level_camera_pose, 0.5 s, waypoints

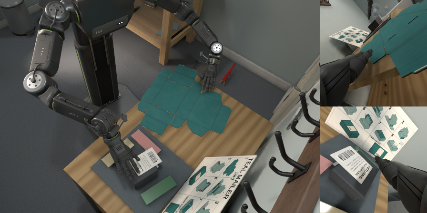R -79 927 375, -4 100 5, 62 6 -79, 25, tips 46 87 62, 23 120 82, 4 129 86, -15 122 82, -34 103 72. L 329 1069 892, -7 96 -28, 26 29 92, 25, tips 47 -87 62, 23 -120 81, 3 -129 85, -14 -120 85, -33 -101 75. Base. Camera 1868, 6 83 56, 100 -7 0
R480732344496600505562506421025t500500500i500500500m500500500r500500500l500500500 L582767473493596472526529592025t500500500i500500500m500500500r500500500l500500500 B500500500

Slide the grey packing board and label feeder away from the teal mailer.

R497730341500600500557500418025i499500500m500499501r500499500 L582767473493596472526529592024t500500501i500501501r500498497l500498497
